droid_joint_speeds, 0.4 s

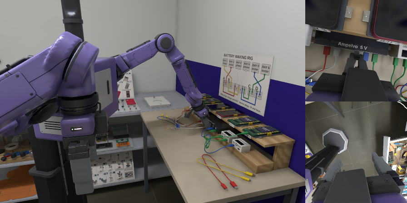R joints 136 106 75 142 -4 -159 86, 277 -361 315, 0 0 -100, 42 -91 0, 94. L joints 125 20 -14 97 57 2 -56, 547 467 68, 41 20 -89, 44 -90 0, 16. Torso joints 772. Base. Camera 479 -656 556, -22 93 -30, 97 22 -1

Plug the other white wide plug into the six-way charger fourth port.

[0.00, 0.00, 0.00, 0.00, 0.00, 0.00, 0.00, 0.00, -0.01, -0.02, -0.01, -0.02, 0.02, -0.03, 0.02, 1.00, 0.000, 0.000, 0.000, 0.000]
